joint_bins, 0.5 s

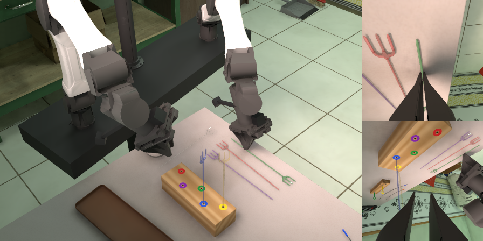R joints -18 3 105 46 51 -33, 419 -322 189, 51 50 -70, -49 84 24, 22. L joints 43 56 60 43 103 30, 464 -53 14, 41 -7 -91, 18 98 0, 2. Camera 892 -798 874, -50 55 -67, 76 65 -3

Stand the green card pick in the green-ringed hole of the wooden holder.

157 116 149 79 148 190 73 131 100 149 104 133 121 0
